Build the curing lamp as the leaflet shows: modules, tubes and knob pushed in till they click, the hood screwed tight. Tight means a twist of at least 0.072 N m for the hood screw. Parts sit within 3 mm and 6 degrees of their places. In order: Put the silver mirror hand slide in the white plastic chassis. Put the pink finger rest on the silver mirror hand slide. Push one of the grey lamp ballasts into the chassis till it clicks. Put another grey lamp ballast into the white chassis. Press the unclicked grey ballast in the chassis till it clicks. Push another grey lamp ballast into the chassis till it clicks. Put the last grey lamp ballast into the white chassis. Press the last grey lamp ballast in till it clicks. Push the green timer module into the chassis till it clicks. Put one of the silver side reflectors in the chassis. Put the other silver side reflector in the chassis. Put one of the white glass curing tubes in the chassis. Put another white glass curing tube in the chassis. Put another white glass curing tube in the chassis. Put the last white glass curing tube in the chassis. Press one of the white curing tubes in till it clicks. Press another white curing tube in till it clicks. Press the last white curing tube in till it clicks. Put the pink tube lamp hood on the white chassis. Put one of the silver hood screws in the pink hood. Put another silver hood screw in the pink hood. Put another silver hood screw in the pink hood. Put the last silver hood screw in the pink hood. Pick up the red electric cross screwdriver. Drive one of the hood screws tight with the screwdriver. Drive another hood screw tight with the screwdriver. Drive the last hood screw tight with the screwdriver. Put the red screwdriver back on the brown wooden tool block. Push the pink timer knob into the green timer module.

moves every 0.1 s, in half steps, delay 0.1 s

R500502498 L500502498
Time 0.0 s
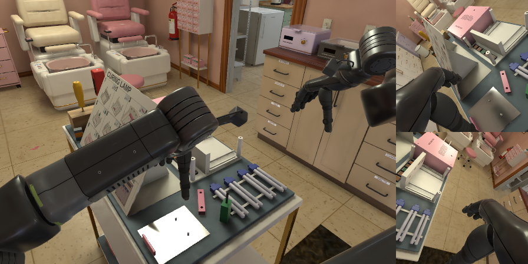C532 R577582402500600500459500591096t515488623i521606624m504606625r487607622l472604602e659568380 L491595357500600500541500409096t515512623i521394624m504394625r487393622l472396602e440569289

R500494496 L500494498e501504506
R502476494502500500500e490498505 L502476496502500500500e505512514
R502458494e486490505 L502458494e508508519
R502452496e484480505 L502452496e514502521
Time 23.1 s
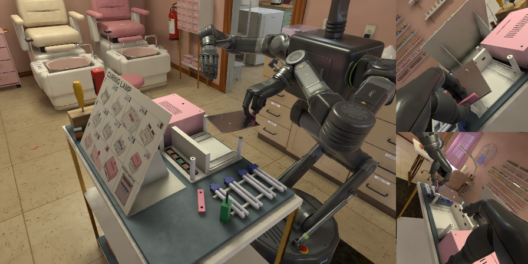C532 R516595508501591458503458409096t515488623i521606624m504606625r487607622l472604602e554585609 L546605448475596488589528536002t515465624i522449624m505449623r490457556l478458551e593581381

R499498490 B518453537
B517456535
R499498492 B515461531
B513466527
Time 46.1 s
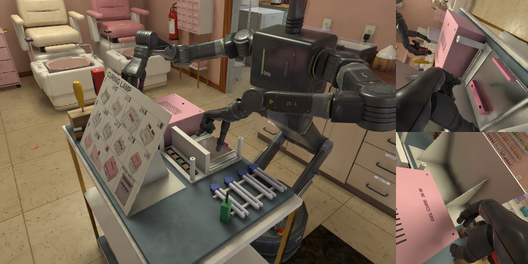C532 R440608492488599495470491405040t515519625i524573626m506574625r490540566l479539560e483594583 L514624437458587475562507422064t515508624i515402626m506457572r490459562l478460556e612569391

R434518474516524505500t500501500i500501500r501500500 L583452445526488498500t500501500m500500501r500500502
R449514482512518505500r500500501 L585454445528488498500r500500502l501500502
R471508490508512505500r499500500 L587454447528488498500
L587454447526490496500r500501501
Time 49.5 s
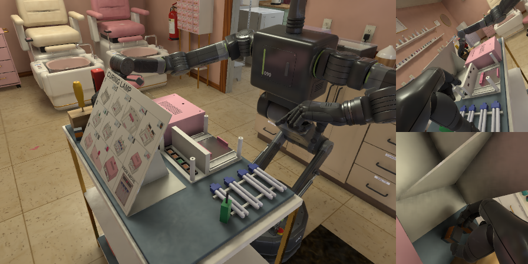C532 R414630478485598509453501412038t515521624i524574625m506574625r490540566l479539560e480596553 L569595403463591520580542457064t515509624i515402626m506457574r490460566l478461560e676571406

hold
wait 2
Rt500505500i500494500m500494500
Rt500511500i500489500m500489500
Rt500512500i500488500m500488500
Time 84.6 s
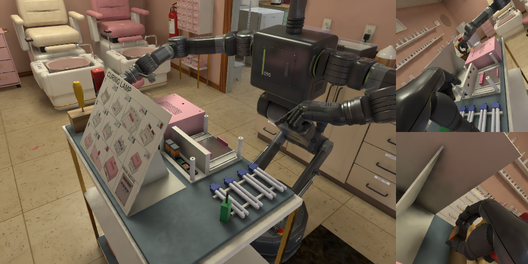C532 R420613483462590479426457448024t514527624i524567625m506566624r490542556l478542551e480580583 L569595403463591520580542457065t515509624i515401626m506457574r490460566l478461560e676571406

R587460473506462499500
R583472445508452499500
R576482428508448497500
R575484422508446497500e487480461
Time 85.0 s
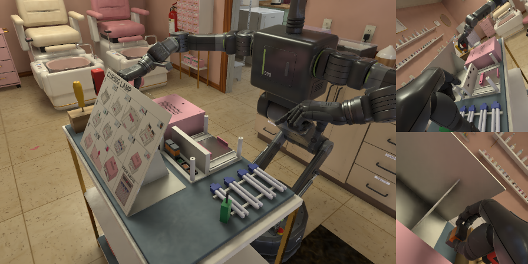C532 R437606476469592474443461428024t514527624i524567625m506566624r490542556l478542551e480577583 L569595403463591520580542457065t515509624i515401626m506457574r490460566l478461560e676571406

R573488424506448499500e488480455
R574490426506448499500
R577494424506446499500
R575494424506446499500
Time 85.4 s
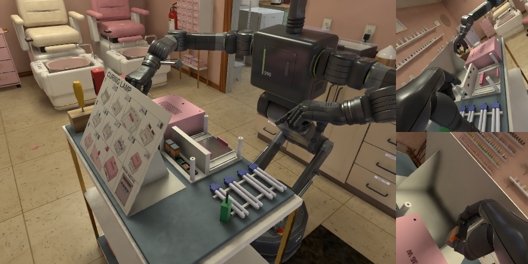C532 R451605462479593471469465412024t514527624i524567625m506566624r490542556l478542551e478574576 L569595403463591520580542457065t515509624i515401626m506457574r490460566l478461560e676571406

R573496424508448499500
R573498424508448499500
R574506426506448499500
R574516428506448499500
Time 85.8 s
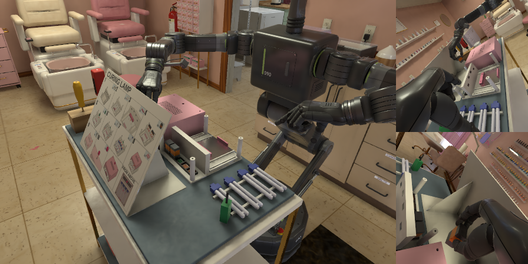C532 R469605444493595471508471405024t514527624i524567625m506566624r490542556l478542551e477575555 L569595403463591520580542457065t515509624i515401626m506457574r490460566l478461560e676571406

R572522428506448499500e515518399
R570530430506450499500t504527490m500488496r500501499
R566532433506454501500
R561532439506458501500
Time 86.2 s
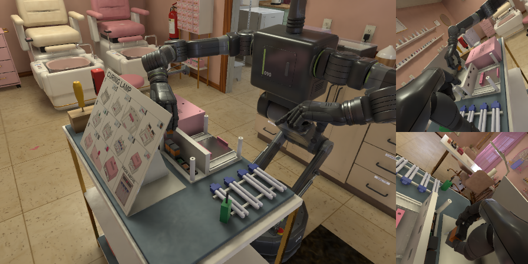C532 R484611429505597475542476412024t514527624i524567625m506566625r490543556l478542551e481580534 L569595403463591520580542457065t515509624i515401626m506457574r490460566l478461560e676571406

R548532452504466500500
R530534472502480500500
R513528489500490500500
hold
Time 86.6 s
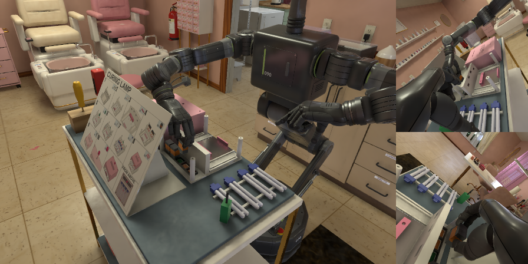C532 R492617420509597480558478422024t515527624i524567625m507566625r490543556l478542551e486583522 L569595402463591520580542457065t515509624i515401626m506457574r490460566l478461560e676571406

hold
hold
hold
R502512504496496498500
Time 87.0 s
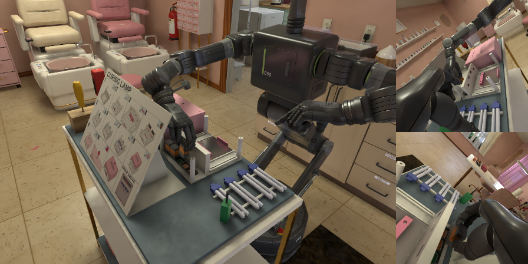C532 R493619419509597480560478423024t515527624i524567625m507566625r490543556l478542551e487584521 L569595403463591520580542457065t515509624i515401626m506457574r490460566l478461560e676571406

R501528506493494493500
R501538506491492491500
R500536504491492491500
R502528504493492493500e506520497
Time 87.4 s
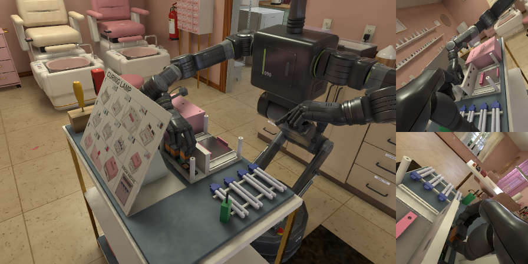C532 R493625420515596475562472427024t515527624i524567625m507566625r490543556l478542551e488589522 L569595403463591520580542457065t515509624i515401626m506457574r490460566l478461560e676571406

R502522504
R500514502
R500512502
R502506502
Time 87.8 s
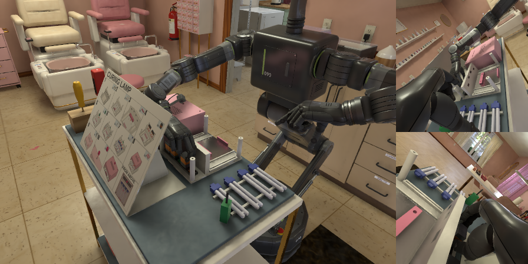C532 R493630420517595474563469429024t515527624i524567625m507566625r490543556l478542551e489592521 L569595403463591520580542457065t515509624i515401626m506457574r490460566l478461560e676571406

hold
Rt505527490
hold
hold
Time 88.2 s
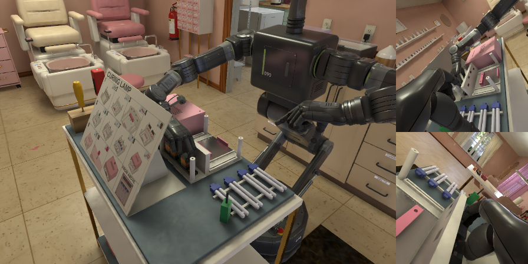C532 R493631420517595474563469429024t515527624i524567625m507566625r490543556l478542551e489593521 L569595403463591520580542457065t515509624i515401626m506457574r490460566l478461560e676571406

Rt502514496i499493498m500494498
Rt499500500i500499500m500500501
Rt499499500i500501500m500501500
R500498504t500499500i500502500m500502500
Rt500499500i500502500m500502500
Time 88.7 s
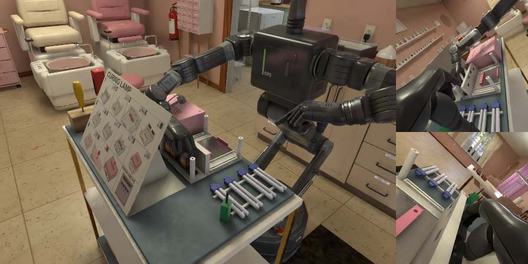C532 R493631420517595474563469429028t515524625i525568625m507567625r490543556l478542551e489593521 L569595403463591520580542457065t515509624i515401626m506457574r490460566l478461560e676571406

Rt500498500i500503500m500503500
Rt500495500i500505500m500505500r500498504l501498502
Ri499504500l500499503
Rt500498500i499501500r500498507l500498505
hold
